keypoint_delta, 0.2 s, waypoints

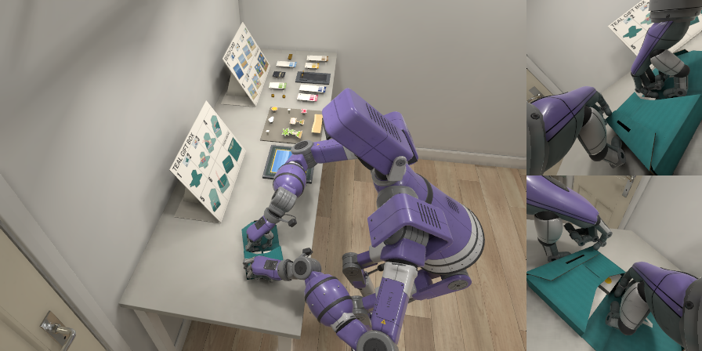R -58 1169 787, 3 99 -12, -94 -1 -34, 3, tips 18 34 103, 19 60 105, 7 44 73, -10 40 64. L -71 1144 674, -37 92 12, 88 39 -29, 27, tips 15 -17 106, 16 -77 108, 7 -43 74, -10 -40 66. Base. Camera 1163, -3 71 71, 100 4 0

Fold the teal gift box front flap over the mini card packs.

R500509500508500503497500499t500496503i499504503m500500500r500500500 L493500503512500496518509494t502500500i500501500m500500500r500500500 B500500500
